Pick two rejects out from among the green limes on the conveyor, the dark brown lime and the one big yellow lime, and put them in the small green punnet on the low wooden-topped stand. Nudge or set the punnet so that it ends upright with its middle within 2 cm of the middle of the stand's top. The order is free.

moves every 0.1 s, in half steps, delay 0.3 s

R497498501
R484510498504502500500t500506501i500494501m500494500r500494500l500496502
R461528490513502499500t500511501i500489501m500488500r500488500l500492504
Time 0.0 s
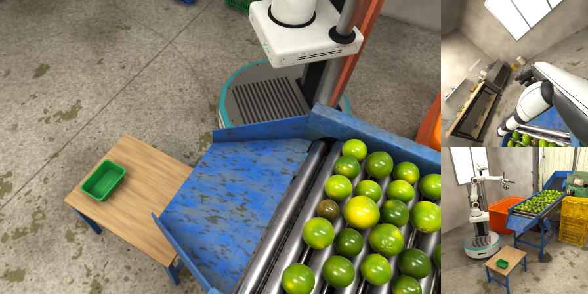C557 R562567368457521412411508545136t521485675i530648677m506649678r482650673l460647646e570548500

R440544484520504497500t500506502i500496501m500497500r500494500l500496502
R425556485526506495500t500514502i500493501m500495500r500495500l500496502
R419562487528504493500t500503500i500497500m500497500l500503499
R417566488531504492500t500507501i500496500m500497500l500498501
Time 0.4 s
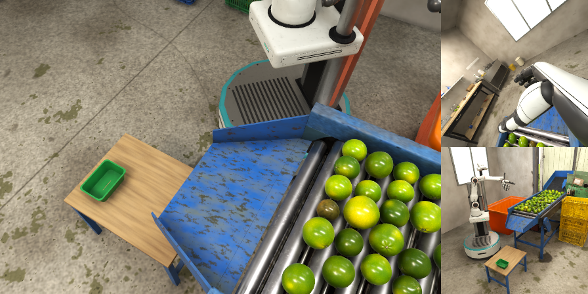C557 R555573365456529415412504547126t521493677i530640678m506640678r482640673l460641649e570548499

R416570490529504492500t500514501i500493501m500495500r500499500
R417572493529502490500t500498500i500501500m500499500l500499500
R418572497528502487500t500504500i500498500m500497500l500499501
R419574500526502486500t500489498i500505499m500501500l500503499
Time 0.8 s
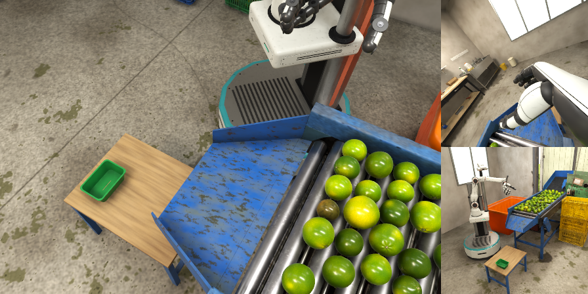C557 R540587363455546423413499550116t521500678i530636679m506638678r482639673l460641649e568549497

R422576503525500486500t500498499i500501500m500499500l501499501
R421578505525500484500t500493498i500503499m500501500
R423578507522498482500t500496499m500501500
R423582507520498482500
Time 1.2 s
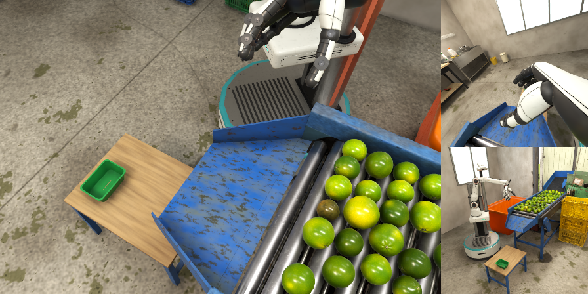C557 R521606362461566436414497550115t521500678i530636679m506636678r482638673l460641649e565550491

R426582511518496479500
R427582511517496478500
R426582511515494478500
R427586511513492477500
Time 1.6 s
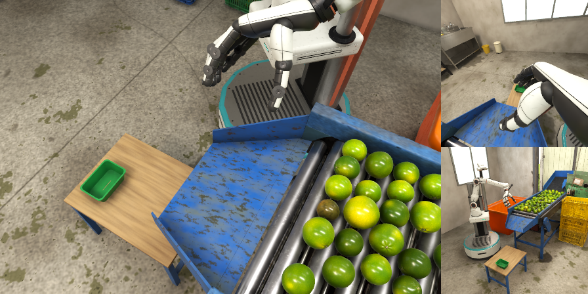C557 R505625364473580446413502548120t521496677i530637678m506637678r482638673l461639650e561551486

R427586511509492476500
R426588511505492476500
R424586510500492477500
R424584508496492477500
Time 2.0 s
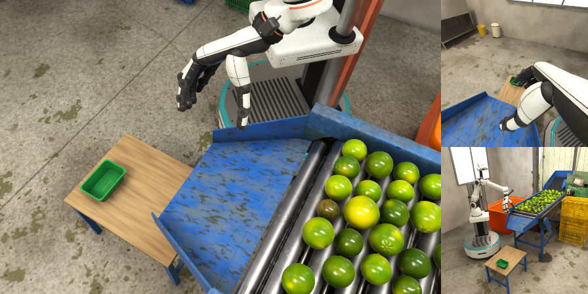C557 R492642366488587453412512545120t521496677i530637678m506637678r482638673l461639650e556553482

R421584507491492479500
R417584505487492482500
R415578505483492487500
R413576504482494491500
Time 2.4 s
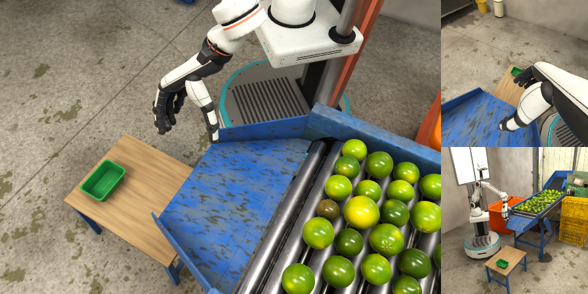C557 R475663367509587452413531538120t521496677i530637678m506637678r482638673l461639650e543558474

R411570505480496497500
R409568509478498500500
R410566513479500505500
R409566515482502508500
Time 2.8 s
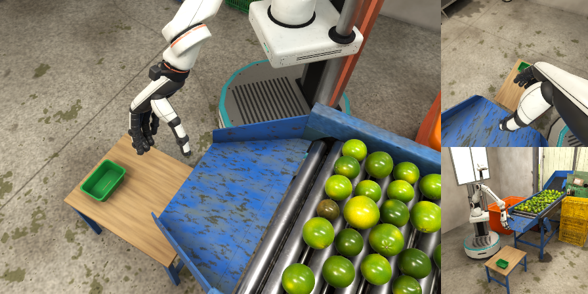C557 R459678366519580443414542530120t521496677i530637678m506637678r482638673l461639650e533563471

R409566520484504513500
R414566523486508514500
R416568531487510517500
R419568534491510518500
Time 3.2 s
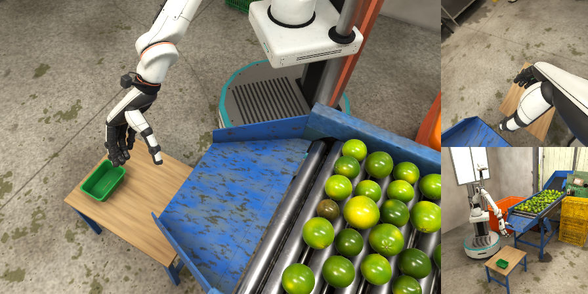C557 R440693368518572433413543523120t521496677i530637678m506637678r482638673l461639650e520573467

R424572542495510519500
R426576549499510521500
R434580556502512522500
R442580557504512523500
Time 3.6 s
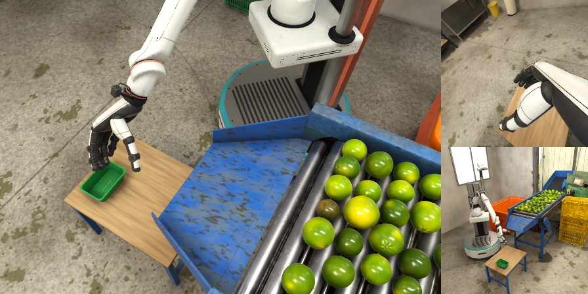C557 R420709373505568427409533525120t521496677i530637678m506637678r482638673l461639650e507587464

R454586560507512522500
R461586558509514521500
R469586559514514520500
R480584559516512519500
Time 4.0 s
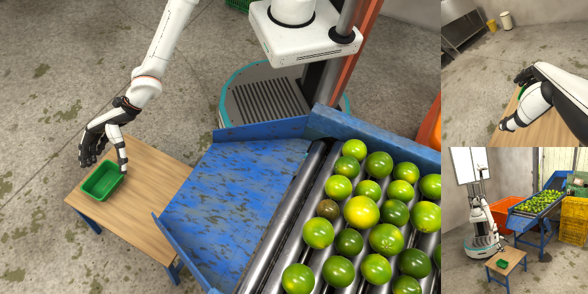C557 R408725383492569429407520530120t521496677i530637678m506637678r482638673l461639650e500597464

R487580557517512517500
R494572551519510513500
R499560542517508511500
R502548535514508509500
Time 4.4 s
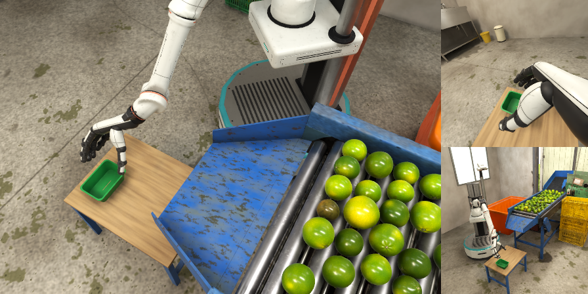C557 R400743396476574437408504539120t521496677i530637678m506637678r482638673l461639650e495610462

R504530523509506505500
R503510510503502503500
hold
hold
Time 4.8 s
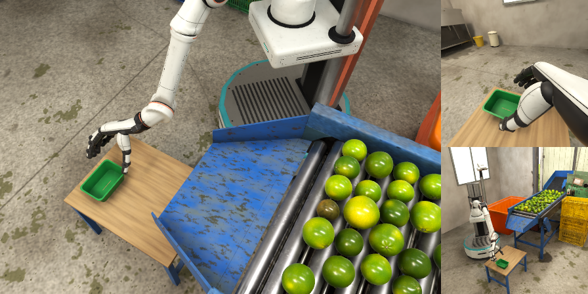C557 R399756406467579447411492544120t521496677i530637678m506637678r482638673l461639650e493622460

hold
hold
hold
R502496501
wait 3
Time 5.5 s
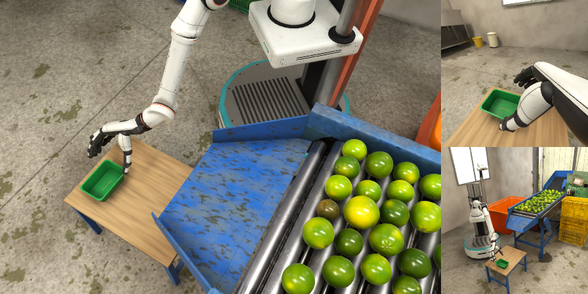C557 R399757406467578448411491544120t521496677i530637678m506637678r482638673l461639650e493622460

R492516493500502500500
R485534484
R483544477500502500500
R482542474
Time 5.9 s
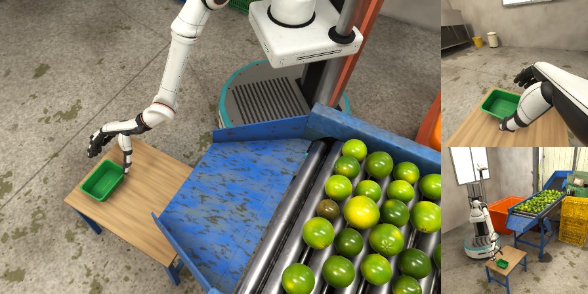C557 R399757406467578448411491544120t521496677i530637678m506637678r482638673l461639650e493622459

R485538477500502500500
R487530482
R489522485
R492518488
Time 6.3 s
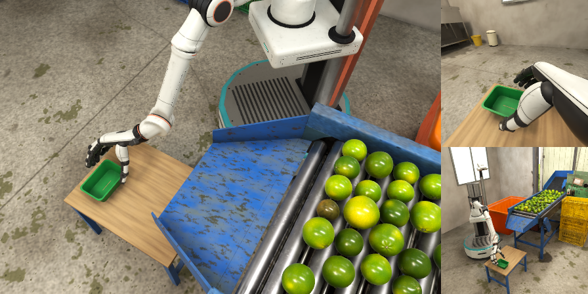C557 R395767400466579448411492545120t521496677i530637678m506637678r482638673l461639650e493634458

hold
hold
R502496501
hold
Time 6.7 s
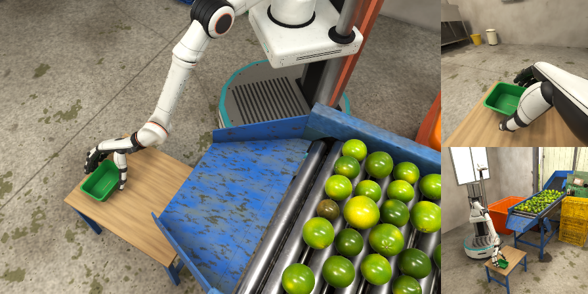C557 R393772397466579449411492546120t521496677i530637678m506637678r482638673l461639650e494644457

Rt500503500i500497500m500497500r500497500
R500498500t500505500i500495500m500495500r500495500l500498501
R498500499i500495500m500495500r500495500
Rt500504500i500495500m500495500r500495500l500497501
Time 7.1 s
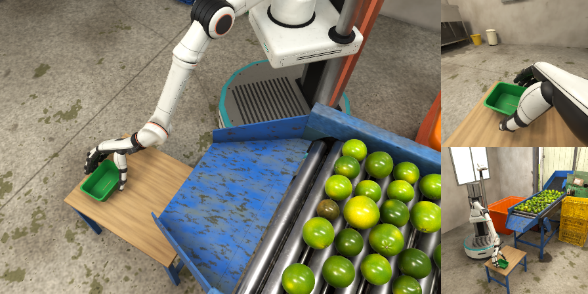C557 R393772397466579449411492546120t521496677i530637678m506637678r482638673l461639650e494644457

R500500500t500504500i500495500m500495500r500495500l500496502
R500500500t500504500i500495500m500495500r500495500l500498501
R500500500t500504500i500495500m500495500r500495500l500498501
R500498500t500504500i500494500m500495500r500495500l500498501
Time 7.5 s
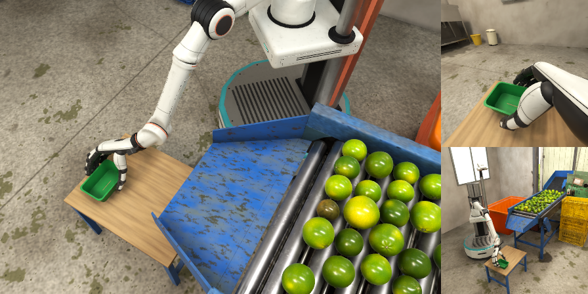C557 R393772397466579449411492546107t521502677i530630678m506630678r482632673l461636652e494644457

R501498498t500504500i500494500m500495500r500495500l500496502
R501500498t500504500i500495500m500495500r500495500l500496502
R500500500t500499500i500499500m500495500r500495500
R500500500m500495500r500495500l500496501
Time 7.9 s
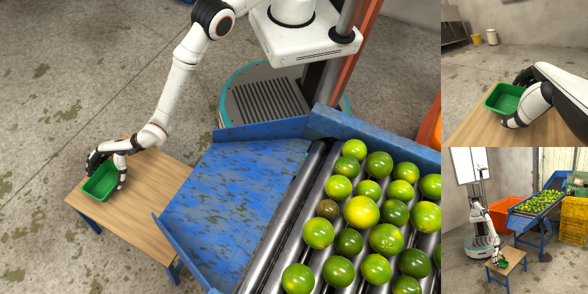C557 R393773396466579449411492546095t521507677i530623678m506623678r482624673l461632653e494645457

R500502500m500495500r500495500l500495501
Rm500495500r500495500l500497500
R498498499i500501500m500495500r500495500l499506498
Rm500495500r500495500
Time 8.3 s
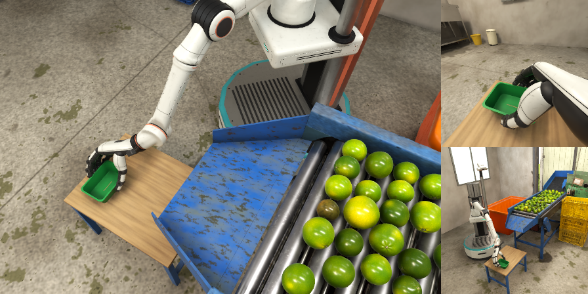C557 R392773396466579449411492546093t522506677i530623678m506618678r483619673l462625656e494646457

R500498500t500505500i500498500m500500499r500499500
Rt500509500i500495500m500500499
Rt500513500i500493500m500499499l499504499
Rt500510500i500495500m500496499
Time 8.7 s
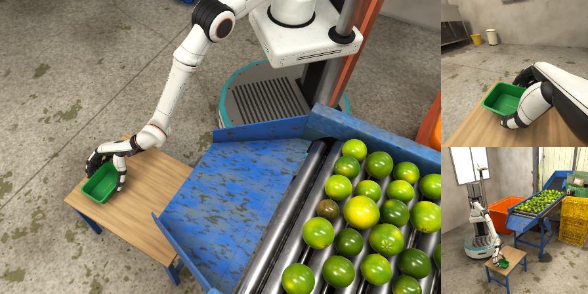C557 R392773396466579449411492546093t522504677i530623678m506614678r483613673l462624656e494647457

Rt500511500i500493500m500493499r500498500
Rm500493500r500497500
hold
hold
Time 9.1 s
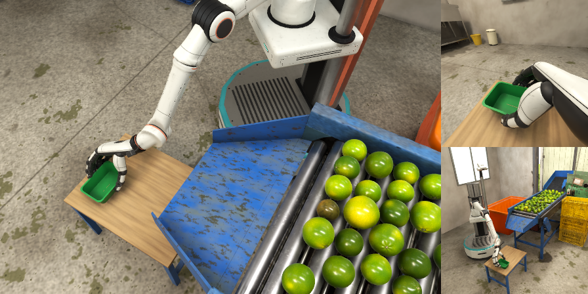C557 R392774396466579449411492546088t522508676i530620678m506615677r483613673l461628655e494647457

hold
R513492499
R525484496
R540480491
R551482489
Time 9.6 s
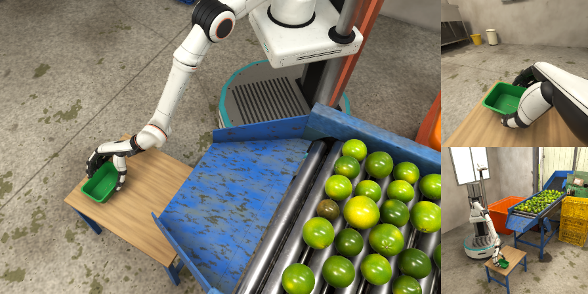C557 R392773396466579449411491546087t522508676i530619678m506614678r483611673l461628655e494647457

R567488487
R574492485
R577498484
R572500484
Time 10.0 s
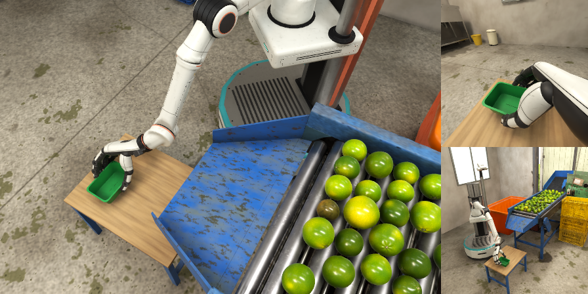C557 R402770394466579449412491546087t522508676i530619678m506614678r483611673l461628655e498638452

R565504486
R558506488
R546510492
R537512492
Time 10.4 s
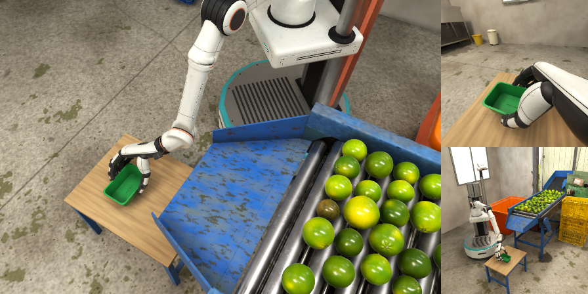C557 R418770391466579449412491546087t522508676i530619678m506614678r483611673l461628655e504633446

R527512495
R520510497
hold
hold
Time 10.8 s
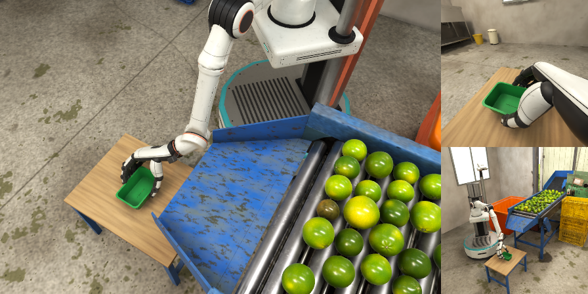C557 R427772389466579449412491546087t522508676i530619678m506614678r483611673l461628655e508634443

hold
Rt500505500i500497500m500498499
Rt499500500i499500500m500499500
Rt500499500i500501500m500501500r500501500l500501500
Rt500499500i500502500m500502500r500502500l500502499
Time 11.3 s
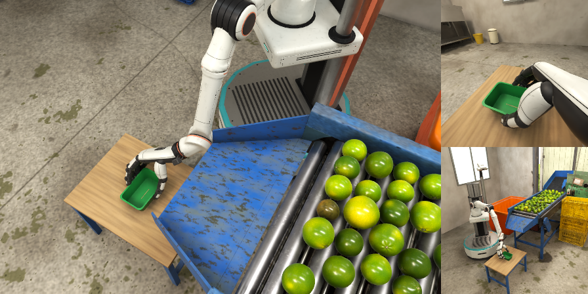C557 R429773388466579449411491546088t522508676i530620678m506614678r483611673l461628655e508634443

Rt500498500i500502500m500502500r500503500l500503499
Rt500498500i500503500m500503500r500504500l500505498
Rt500492500i500508500m500512500r500513500l499510496
Rt500491500i500511500m500516500r500520500l499510496
Rt500495500l499508497
Rt499500500l500504499
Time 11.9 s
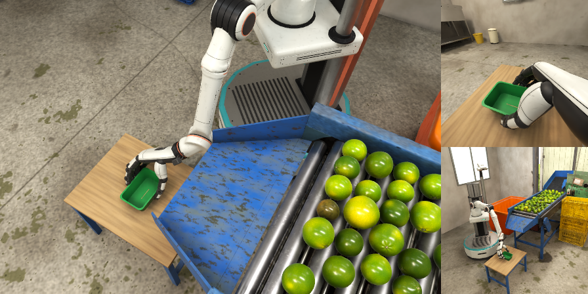C557 R429774388466579449411491546094t522505676i530623678m506618678r482615673l461630654e508634443

Rl500499501
Rt500502500l500497501
R506488507
R513474518
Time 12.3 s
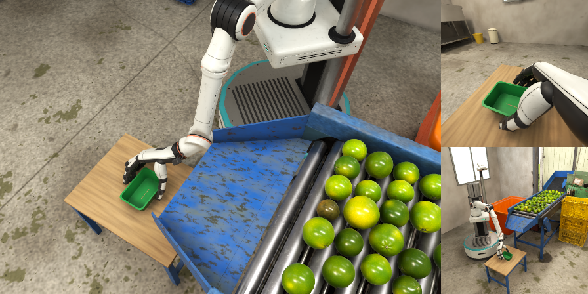C557 R429774388466579449411491546113t521498676i530633678m506633678r482634673l461637651e508634443

R520452531501496503500l501499501
R526434544502490505500
R526414544504482506500l501500500
R518400537505474508500l500501500
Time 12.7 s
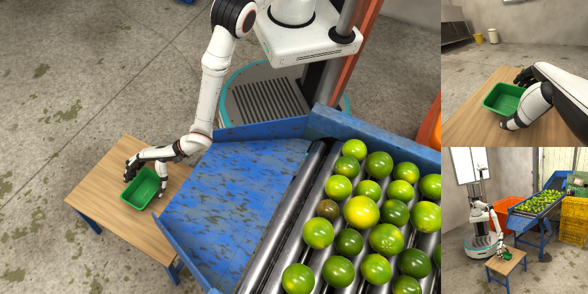C557 R430771390466579449411491546112t521500676i530633678m506633678r482634673l460635652e508631443

R508390524507472511500
R502388518507474511500
R500384513507474511500
R498386512507476511500
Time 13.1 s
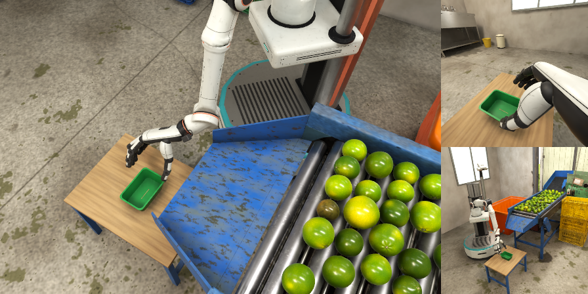C557 R435751399469579447406484531112t521500676i530633678m506633678r482634673l461635652e507607450

R498384510505478510500
R501386509505480510500
R505384504505480510500
R511384500505482510500
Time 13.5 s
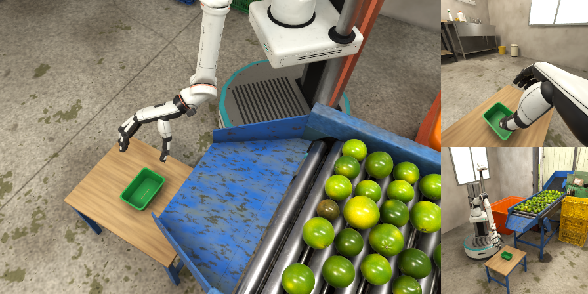C557 R436727401472579445404475513112t521500676i530633678m506633678r482634673l461634653e510587461

R520386492504484508500
R529390485502484507500
R538392478502486507500
R547400471502486505500
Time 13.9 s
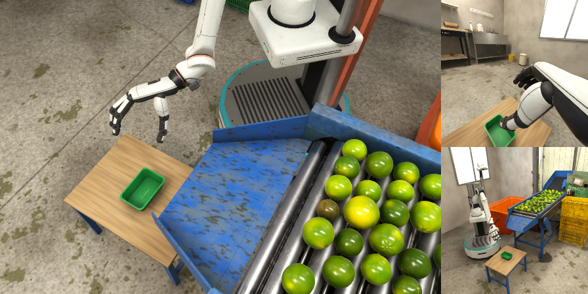C557 R437703401473579445405468499112t521500676i530633678m506633678r482634673l461633653e519570472

R555404463502486505500
R560410459501488503500
R564418454500490500500
R570424449500488500500
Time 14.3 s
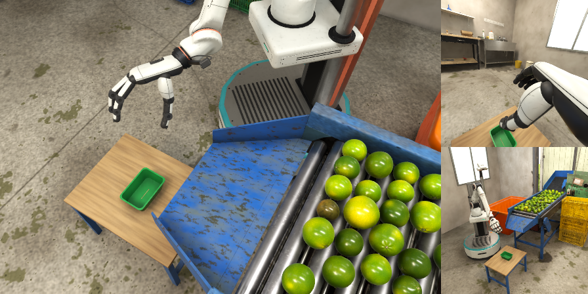C557 R446681396475579444408463489112t521500676i530633678m506633678r482634673l461633653e534558482

R573430448498488499500
R573434446497490497500
R577440443498490495500
R579444442498490493500
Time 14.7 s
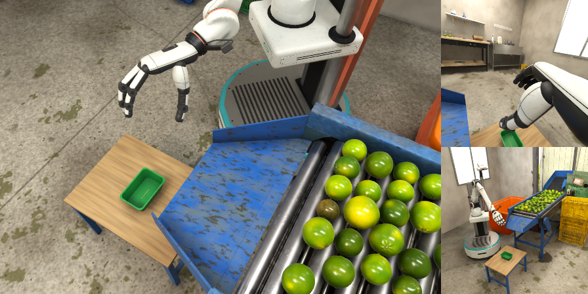C557 R458666387478579443409462483112t521500676i530633678m506633678r482634673l461633653e543553488

R583448444498490493500
R585452444497490490500
R589456444498490489500
R588460447498492489500
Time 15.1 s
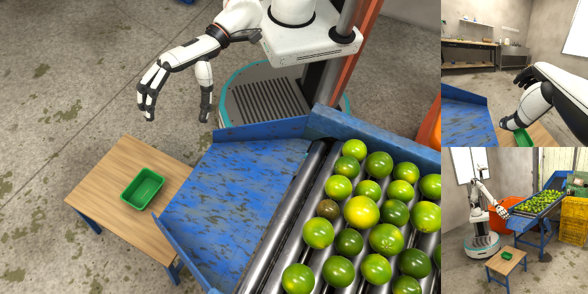C557 R475653374484579441409465477112t521500676i530633678m506633678r482634673l461633653e552550493

R590466448498492489500
R594468448499490487500
R594474450499490487500
R595476452499492485500
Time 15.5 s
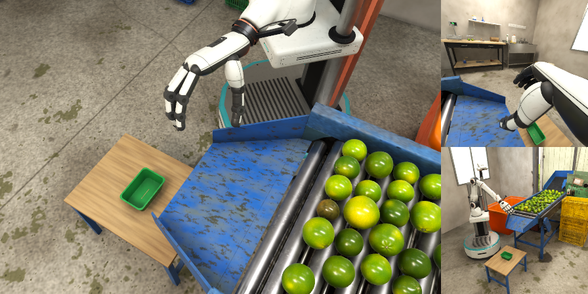C557 R494644362493579439408471472112t522500676i530633678m506633678r482634673l461633653e557549496

R597482453501494485500
R599484454501492485500
R600490454501492485500
R602492457503494486500
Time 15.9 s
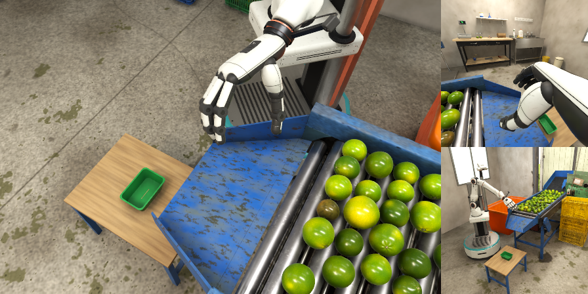C557 R518638350505579439407481467112t522500676i530633678m506633678r482634673l461633653e560549494

R601494459502494488500
R598498460502494488500
R592500464502494490500
R582502469503496493500
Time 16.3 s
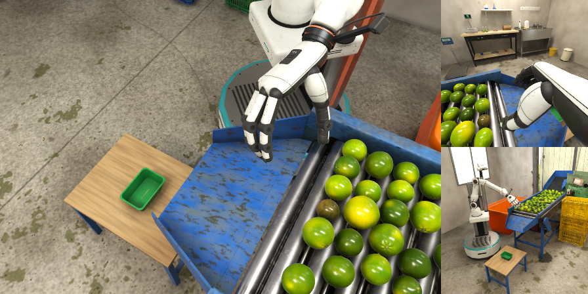C557 R538636341514579441407490464112t522500676i530633678m506633678r482634673l461633653e562550490

R566502478503496493500
R551502483
R531500490500498496500
hold
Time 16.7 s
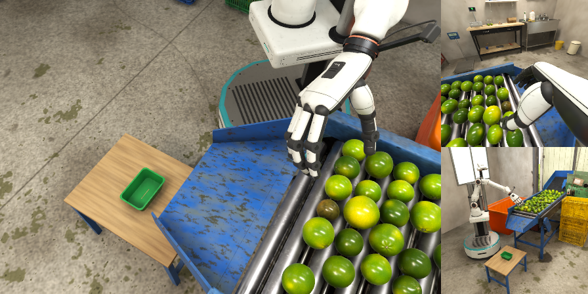C557 R560637332521580444408497461112t522500676i530633678m506633678r482634673l461633653e566553482

R499498502
hold
hold
hold
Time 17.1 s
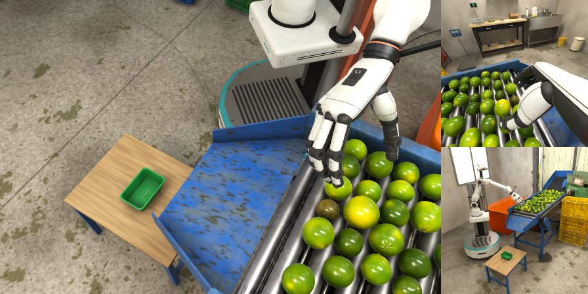C557 R566637330524579444408499460112t522500676i530633678m506633678r482634673l461633653e567553480

hold
R497498503
hold
hold
hold
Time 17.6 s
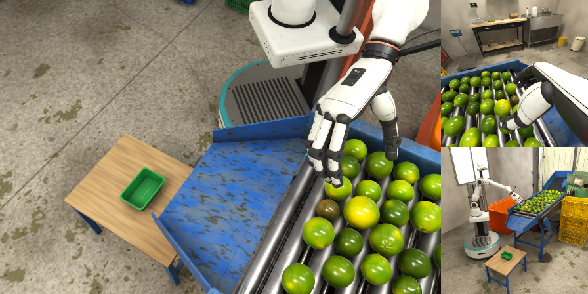C557 R566637330524579444408500460112t522500676i530633678m506633678r482634673l461633653e567553480

Rt500499500i500501500m500499500
Rt500496500i498505500m500481496r500490499l499500500
Rt500491500i495508500m501449476r500453487l502474505
Rt500487499i493510499m502435444r502428454l508434488
Rt500490499i494506499m503454437r503441431l510424450
Rt500494499i497506498m502482457r503473440l505455432
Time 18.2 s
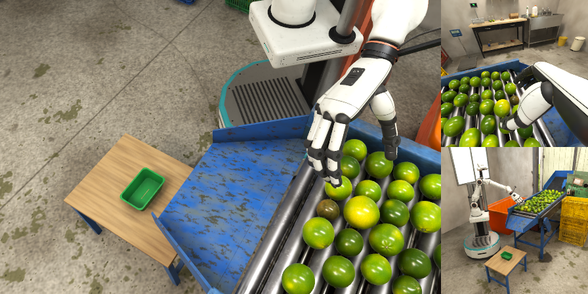C557 R566637331524579444408500460112t521499676i529635678m506628677r483632672l461633653e567553480

Rr501495469l501489451
Rt500499500m500499494r501500491l499504481
Rr500500497l501501494
Rr500500498l501501496
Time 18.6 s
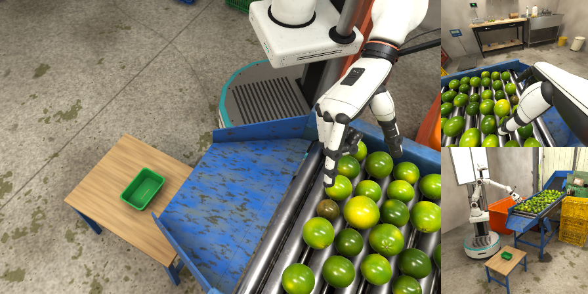C557 R566637331524579444408500460097t521485675i522645677m509563611r485557605l470552607e567553480

Rr500500498
Rl500500498
hold
R500500500t500503501i499489502
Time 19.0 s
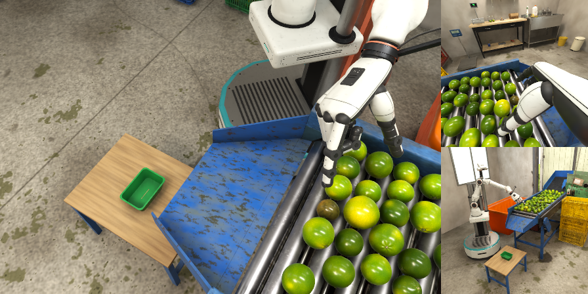C557 R566637331524579444408500460099t521484675i522648676m509562606r486557594l470555586e567553480

R499504497t500508501i499483502
R500508494500498500500t500511501i499482501
R500512489501496498500t500512500i500486500
R500514487t500512500i500487500
R500516489501496498500t500512500i500493500
